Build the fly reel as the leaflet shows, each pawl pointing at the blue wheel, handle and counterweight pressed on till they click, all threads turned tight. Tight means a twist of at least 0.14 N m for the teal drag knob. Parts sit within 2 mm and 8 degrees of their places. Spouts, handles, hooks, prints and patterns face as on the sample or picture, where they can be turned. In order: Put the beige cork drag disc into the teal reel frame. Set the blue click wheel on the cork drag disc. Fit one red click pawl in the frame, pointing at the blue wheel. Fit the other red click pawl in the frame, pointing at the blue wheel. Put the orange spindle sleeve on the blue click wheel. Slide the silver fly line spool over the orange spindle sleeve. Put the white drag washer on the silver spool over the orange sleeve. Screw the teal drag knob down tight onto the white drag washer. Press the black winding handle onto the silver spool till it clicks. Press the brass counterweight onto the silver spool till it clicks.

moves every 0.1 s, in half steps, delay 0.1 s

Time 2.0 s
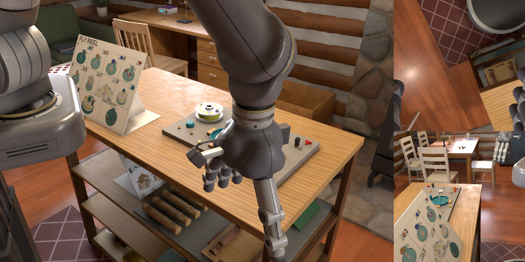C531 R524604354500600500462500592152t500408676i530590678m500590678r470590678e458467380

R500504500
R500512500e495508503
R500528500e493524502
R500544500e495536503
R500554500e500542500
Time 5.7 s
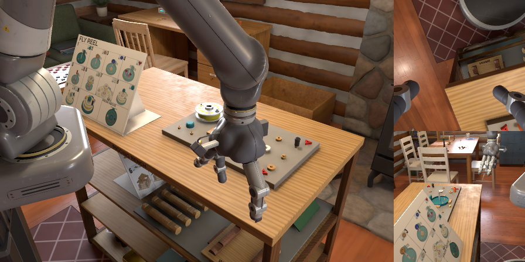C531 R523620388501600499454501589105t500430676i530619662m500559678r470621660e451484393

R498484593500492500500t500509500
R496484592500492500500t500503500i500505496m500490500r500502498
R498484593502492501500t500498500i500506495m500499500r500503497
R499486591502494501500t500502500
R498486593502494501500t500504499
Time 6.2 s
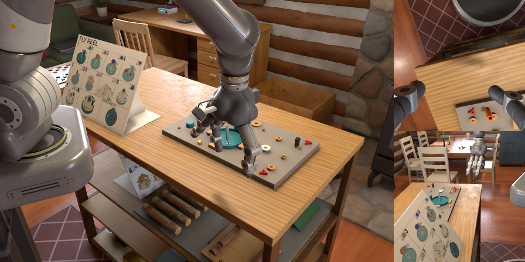C531 R523615414500600499448501585091t500438676i530621660m500552678r470621661e449482400

R498484593500492500500r500505496
R496484592500492500500t500503500
R497486590502494501500
R499486591502494501500r500501499
R498484593502492501500
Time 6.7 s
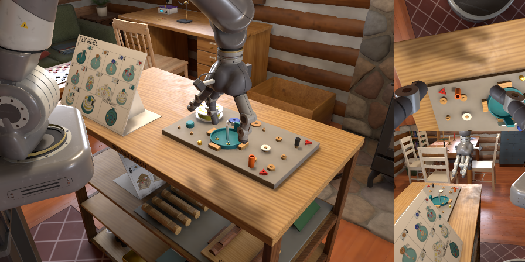C531 R522610439500600499443501582090t500442676i530625657m500555678r470625657e450483407

R498484593500492500500
R496486584500494500500
R496488576502494501500
R499492558
R500494539500496500500
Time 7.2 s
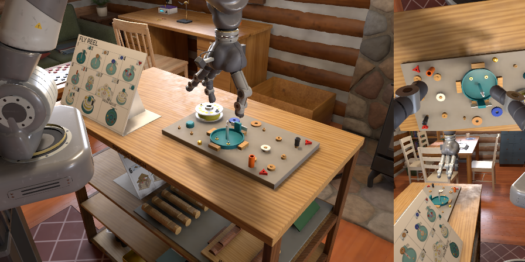C531 R522605463500600500438500578090t500442676i530625657m500555678r470625657e455485413

R500498523
hold
R500502500
hold
hold
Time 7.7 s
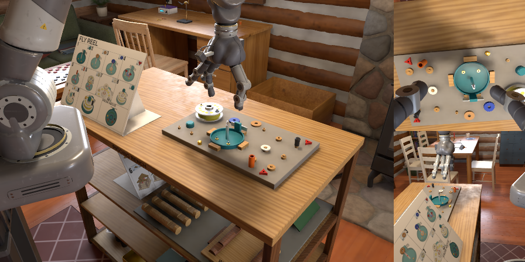C531 R522604469500600499436500577090t500442676i530625657m500555678r470625657e456486415

hold
hold
R501504498
hold
R500504500
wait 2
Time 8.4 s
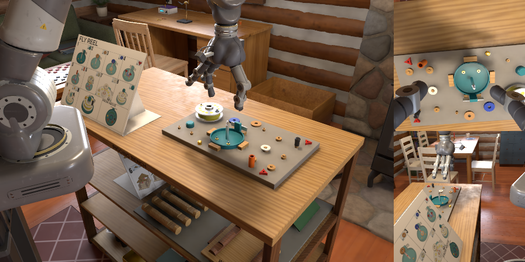C531 R522604469500600499436500577090t500442676i530625657m500555678r470625657e456487415

R508512510501512498500t500505500m500494500
R517524523501528498500t500511497m500488495
R527538538500544500500m500488494
R537548549502556501500t500511492m500488488
R539552556500564500500t500511488m500494493
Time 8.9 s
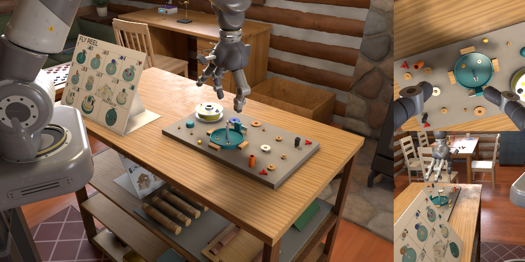C531 R526610475500600500458500591069t500451674i530625657m500543673r470625657e461490419

R541554556500566500500t500510486m500496493
R540554558501566498500t500504493m500496493
R541554556501566498500t500501497
R541554556501564498500t500499500
R541554556502564499500t500500498
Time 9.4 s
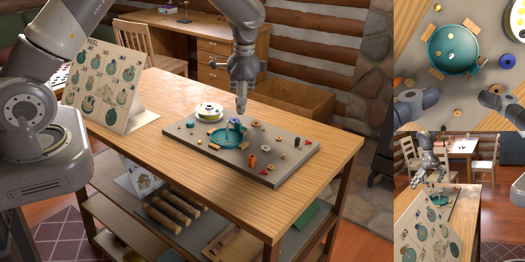C531 R539626492499600499526501597050t500462661i530625657m500535661r470625657e476507438

R540554558503566497500t500502497m500500499
R541554556501566498500t500502503i500499501m500495498r500498502
R541554556501564498500t500499503i500499500m500500499r500500499
R539552554502560499500t500500501m500499500r500500499
R530542541502548499500t500500497i500501499m500502501
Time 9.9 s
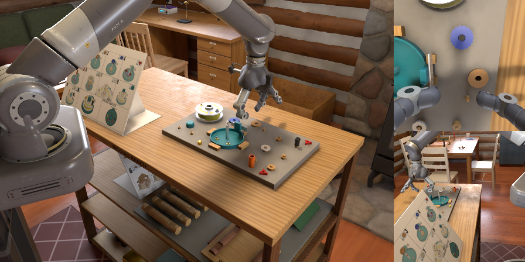C531 R549639506499600499573501568047t500462661i530623659m500533659r470623658e481522451

R520532526501532498500i500505496r500505496
R509518515501516496500i500505496r500505496
R503506505t500500499m500501500
Rr500502498
hold
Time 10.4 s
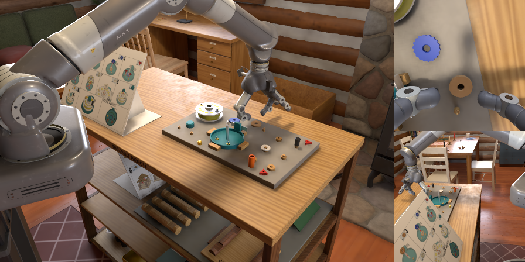C531 R553644511500600500586500551048t500463658i530624658m500534660r470624657e484532457

R500504500
R504512499
R507522498
R507528498
R504530499
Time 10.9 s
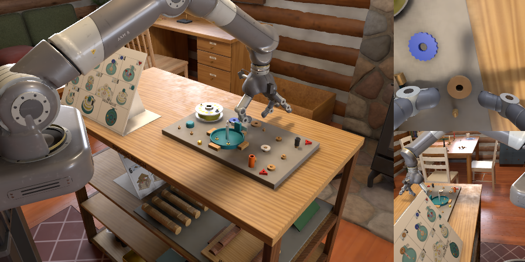C531 R554647511501600500586500551048t500463658i530623658m500534660r470625657e484534457

R502524501
R502516501502500501500
hold
R500504500500500500500
hold
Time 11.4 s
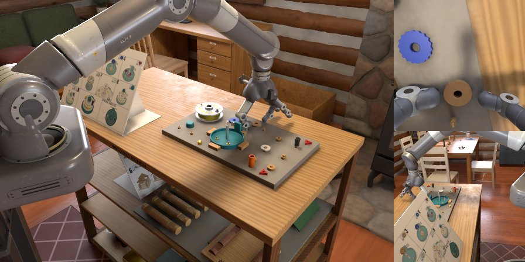C531 R555652511500600500586500551048t500463658i530623658m500534660r470625657e486537457

Rt500505500m500495500
hold
Rt500504500m500495500
Rt500505500m500495500
Rt500506500m500495500
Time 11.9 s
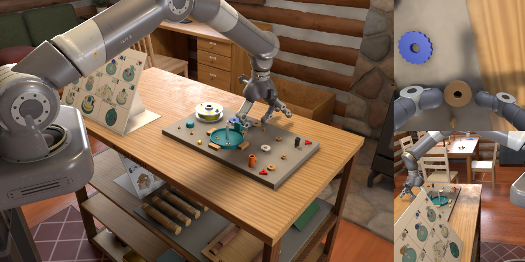C531 R554652511500600500586500551038t500468658i530623658m500529660r470625657e486537457

Rm500495500
Rm500495500
Rt500499500m500495500
Rt500499499i500500499m500498499r500498501
Ri500498502m500498498r500494505
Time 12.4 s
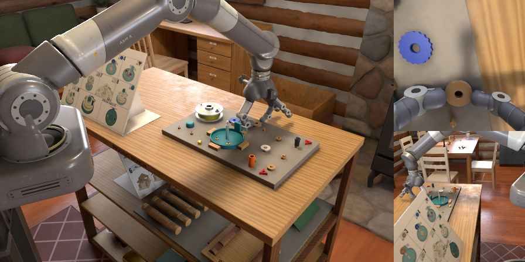C531 R554651511500600500586500551030t500471658i530623659m500524660r470624657e486537457

Rt500503499i500496503m500497499r500493506
Ri500497502r500494505
Rm500498500r500493506
Ri500501499r500494504
Rt500502499r500495503
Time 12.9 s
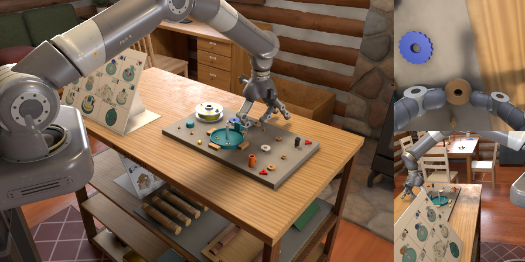C531 R554651511500600500586500551028t500471658i530613667m500523660r470615665e486537457

R501498498i500504497r500498501
R501488498r500498501
R493468494
R481446485500504500500
R467438468500506500500
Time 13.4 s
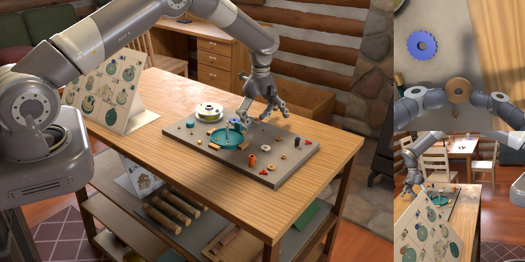C531 R553646510500600500586500551028t500472658i530614666m500523660r470611667e485534457

R451444452500508500500
R437456440499512502500
R430466436499514502500
R432474436498512501500
R434478437498512501500
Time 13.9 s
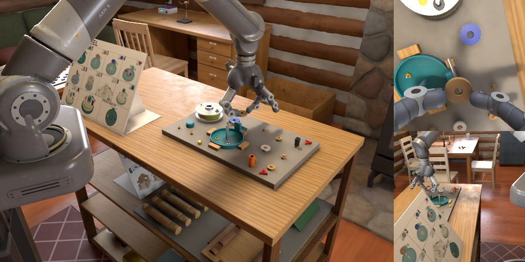C531 R536632494501600501591499541028t500472658i530615666m500523660r470611667e471507446

R445490448499510502500
R462504465499506502500
R480512480498504501500
hold
hold
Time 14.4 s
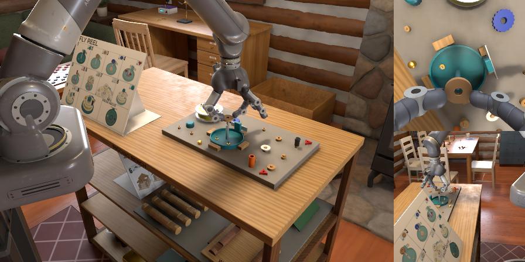C531 R527632486501600500593499536028t500472658i530615666m500523660r470611667e465500441

hold
R501506498
R501510496
R501520496
R501526498
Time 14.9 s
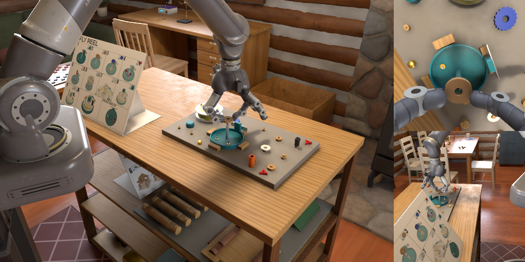C531 R527633485500600500593500536028t500472658i530615666m500523660r470611667e466501442

R500526500
R500524500
R500530500
R500538500
R500546500
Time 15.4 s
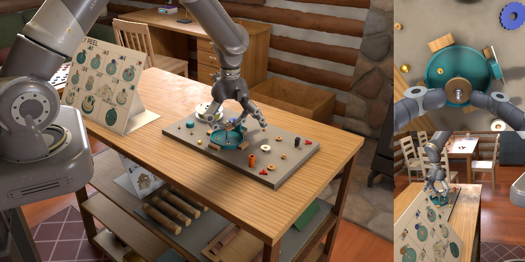C531 R527640485500600500593500535028t500472658i530615666m500523660r470611667e468504444

R500546500
R500536500
R500522500
R500512500
hold
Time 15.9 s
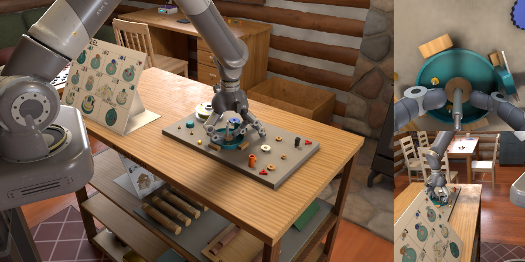C531 R527650485500600500593500536028t500472658i530615666m500523660r470611667e472509447

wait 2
Rt500501500i500501499
Rt500499500i500501500m500499500
Rt500498500m500502500
Rt500497500i500501499m500503500
Rt500493500i500504497m500509500r500504497
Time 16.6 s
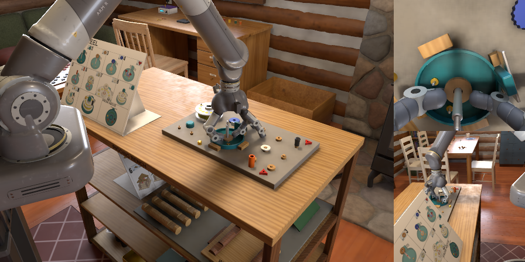C531 R527650485500600500593500536029t500471658i530614666m500523660r470611667e472509447

Rt500495500i500507495m500508500r500509494
Ri500507494r500510493
Ri500506495r500509493
R500492500i500504496r500506495
R500478500i500505496
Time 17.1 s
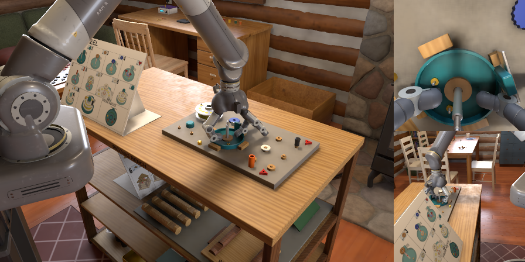C531 R527649485500600500593500536043t500465658i530620661m500532660r470621660e472509446

R500460506t500498500m500502500
R504444518499498502500i500504496r500501499
R510444540499494502500i500502498m500502500
R518464565500488500500
R520490582500486500500
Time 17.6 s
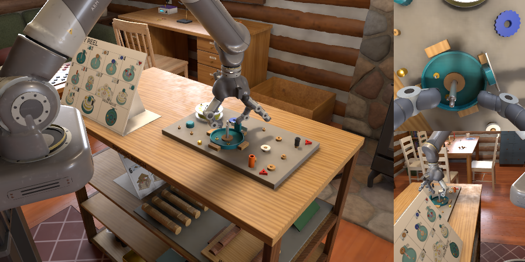C531 R529637491500600500592500539047t500464658i530625657m500534660r470624657e469506446

R520510588500486500500
R520522586500488500500
R520532580500488500500
R515536560502490499500
R510536534502494499500
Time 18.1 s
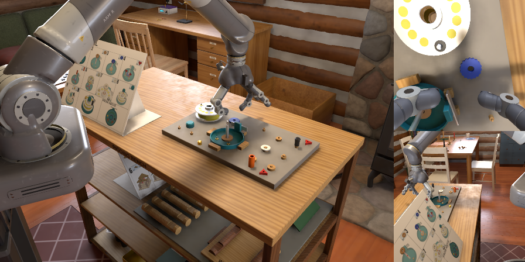C531 R534640512499600499587501549047t500464658i530625657m500534660r470624657e474519456

R505526514
R501514504
hold
hold
hold
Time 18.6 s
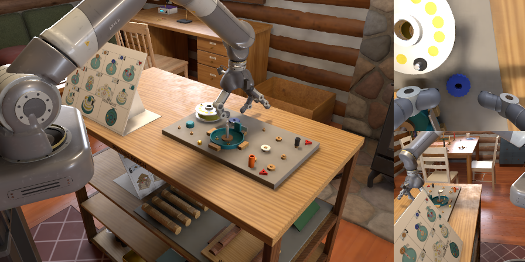C531 R535645517500600500586500551047t500464658i530625657m500534660r470624657e475524459

hold
R501518498
R501532498
R501536498
R500526500
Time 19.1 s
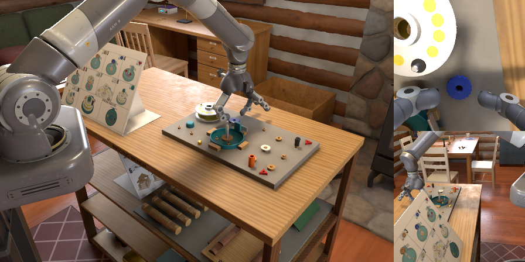C531 R535649517500600500586500551047t500464658i530625657m500534660r470624657e477527460

R500514500
hold
R500502500
Rt500503500m500496500
Rt500504500m500495500
Rm500495500
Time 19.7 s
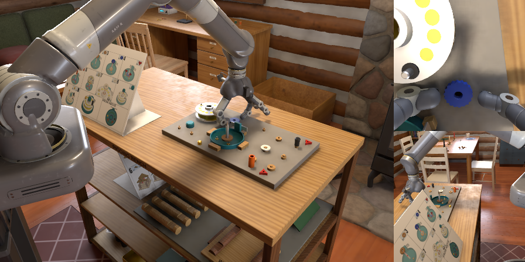C531 R535652517500600500586500551045t500465658i530625657m500533660r470624657e477528461

Rt500506500m500495500
Rt500506500m500495500
Rm500495500
Rt500504500m500495500
Rt500499500i500499501m500498499r500499501
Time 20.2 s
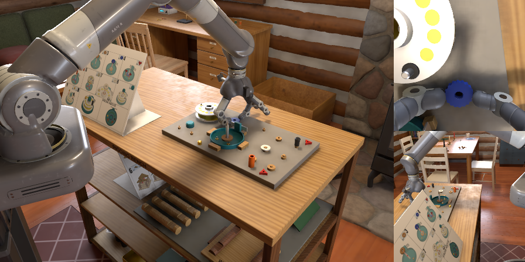C531 R535652517500600500586500551033t500471658i530625657m500527660r470624657e477528461

Rt500499499i500494505m500497498r500495505
Ri500493506r500493506
Rt500502499i500493506m500497499r500493506
Ri500493506
Ri500494504r500496503
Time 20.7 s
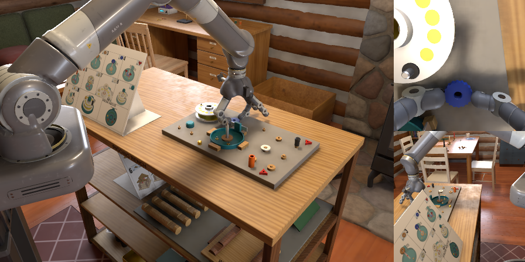C531 R535652517500600500586500551032t500470657i530619662m500525659r470618662e477528461

R500502500i500497502
R500494500i500500499
R499480498i500497501r500497502
R498458491500508500500i500497502m500498500
R496442482500518500500t500502500m500498500r500497502
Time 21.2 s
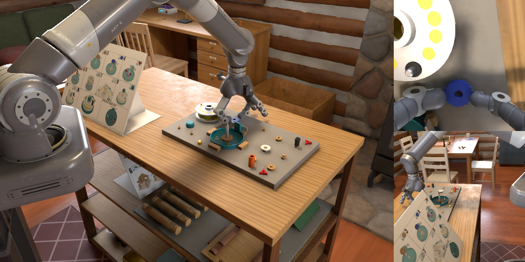C531 R535649517500600500586500551030t500471657i530613666m500524659r470614666e476526460

R489440464498534499500r500497502
R485446446498550499500r500498501
R484460438500558500500t500502499m500497499
R484474438499560502500
R484482438499560502500
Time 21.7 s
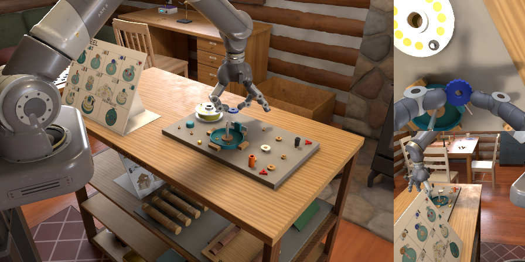C531 R532634506501600500599499516030t500471658i530611667m500524660r470610668e468511454

R483484440499560502500
R484488438499558502500
R486494443498552499500
R490504460498538499500
R492512477499524502500
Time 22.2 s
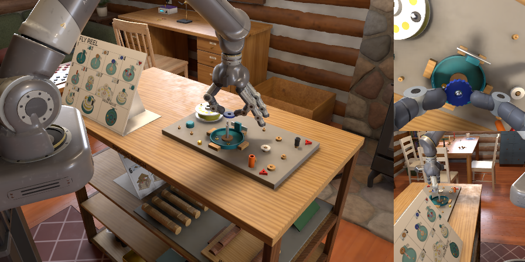C531 R527630488501600500591500458030t500471658i530611668m500524660r470610668e460501448

R497512489499512502500
R502506494498502499500
hold
hold
R499502502
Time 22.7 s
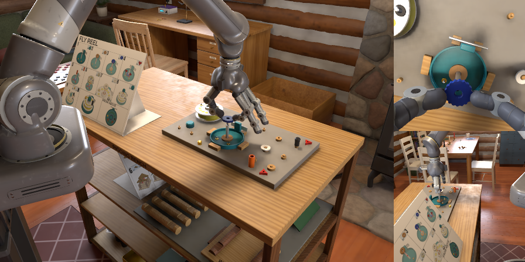C531 R527632486500600500587500451030t500471658i530611668m500524660r470610668e460501448

R499506502
R498516501
R500524500
R501526498
R500522500
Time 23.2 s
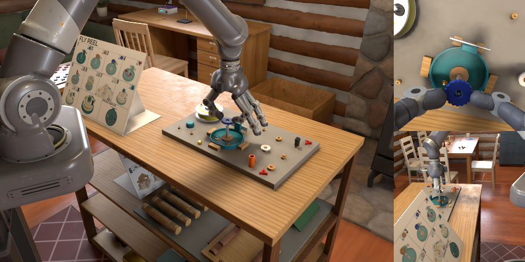C531 R526635486500600500587500451030t500471658i530611668m500524660r470610668e462503450

R500526500
R500536500
R500544500
R500542500
R500532500
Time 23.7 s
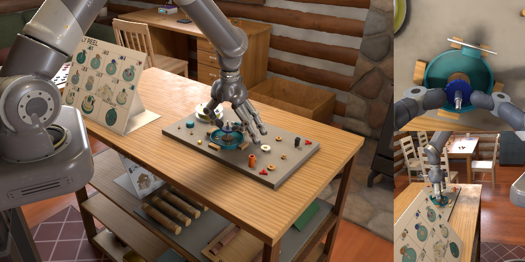C531 R526643486500600500587500451030t500471658i530611668m500524660r470610668e464507452

R500522500
hold
hold
hold
hold
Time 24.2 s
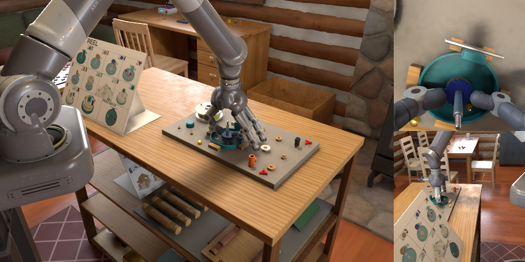C531 R526648486500600500587500451030t500471658i530611668m500524660r470610668e466509453

hold
Rt500501500m500499500
Rt500499500m500501500
Rt500497500m500502500
Rt500496500m500504500
Rt500494500i500506496m500508500r500506496
Ri500509493r500510493
Ri500511492r500511492
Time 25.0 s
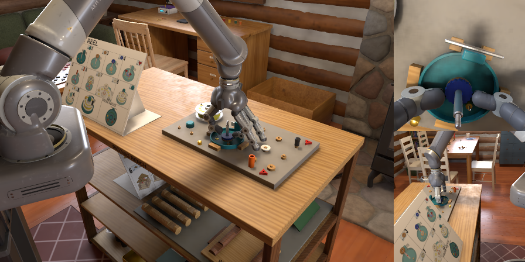C531 R526648486500600500587500451037t500468658i530612667m500528660r470611667e466509453

Ri500508493r500508493
Ri500505496r500505496
R500500500i500502498r500503497
R500486500i500505496
R501466498t500506500i500504497m500495499
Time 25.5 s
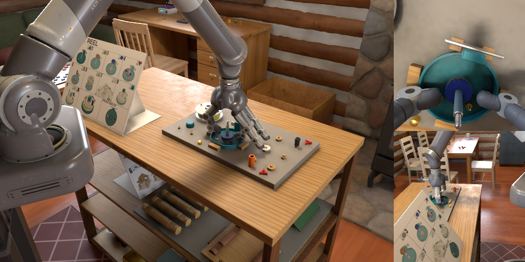C531 R526647486500600500587500451045t500465658i530621660m500533660r470625657e466509453

R501440496500502500500t500509500m500495500
R502422492500506500500t500506500m500495500r500504496
R511428476500518500500t500504500m500495500
R522448456499534502500t500502500m500496500
R534484435499548502500t500499500m500498499
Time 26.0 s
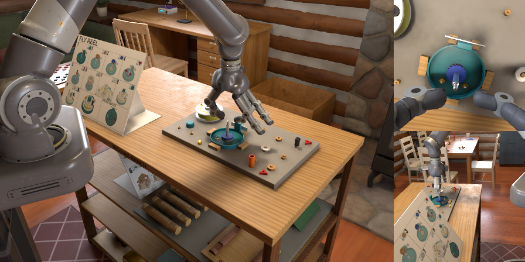C531 R528630482501600500582500443032t500472658i530624658m500527660r470620661e459500446

R542512420500558500500t500500499i500498502m500497499r500502498
R543528416500560500500t500499500i500501499m500499500r500505495
R545532417500560500500t500501499i500499501m500497499r500503497
R545534417500562500500t500502501i500502498m500500501r500506494
R543534418500562500500t500502500i500501499m500498500r500505496
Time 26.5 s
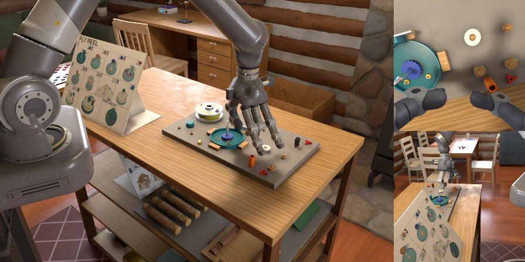C531 R538633462500600500545500410029t500472658i530623659m500524659r470619662e465502444

R540536420500558500500i500502498m500501501r500506494
R536538427498552499500t500501500i500503497r500505496
R527538447498538499500r500505496
R516532471501522498500
R507518488501510498500r500503497
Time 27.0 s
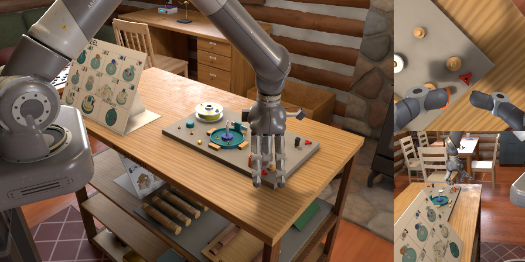C531 R548642443499600500495500400027t500473658i530622659m500524660r470622660e474509444

R501506496
hold
hold
R498520499
R498534499498498499500
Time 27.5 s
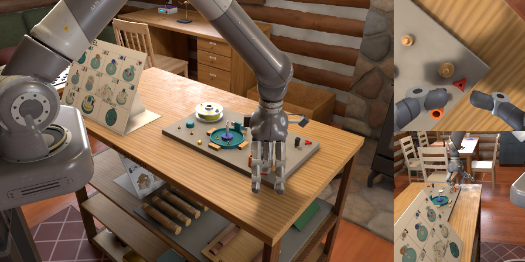C531 R549644441500600500490500400027t500474658i530622659m500524660r470625657e476510443

R499534502
R501526502
R500516500
hold
hold
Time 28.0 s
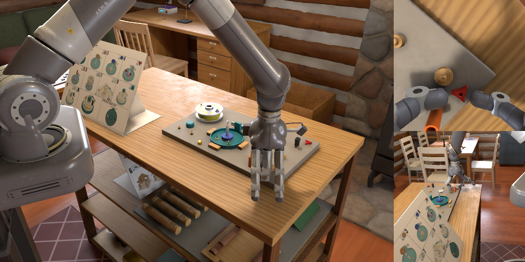C531 R549651441500600500491500400027t500474658i530622659m500524660r470625657e479514445

Rt500504500i500502498m500496500
Rt500505500m500495500
Rm500495500
Rt500504500i500503497m500495500
Rt500503500m500495500
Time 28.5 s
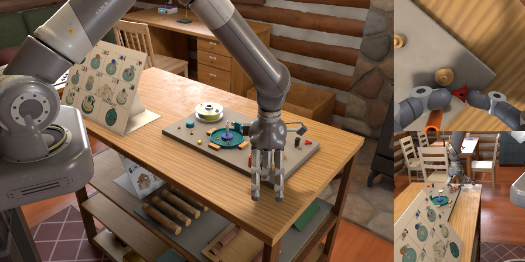C531 R549651441500600500491500400018t500478658i530621660m500519660r470625657e479514445

Rt500503500m500495500
Rt500504500m500495500
Rt500500499m500499499
Ri500502498m500498499r500496503
Ri500501499m500498498r500494505
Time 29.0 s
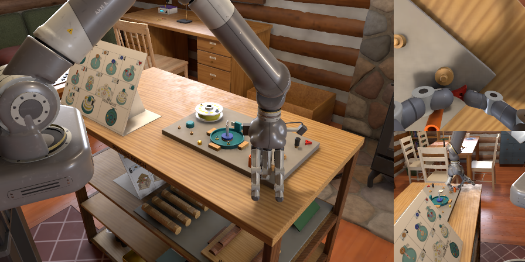C531 R549651441500600500491500400013t500480658i530620661m500516660r470624658e479514445

Rt500501499i500500499m500497499r500494505
Ri500500499r500495504
hold
R500500500
R500490500
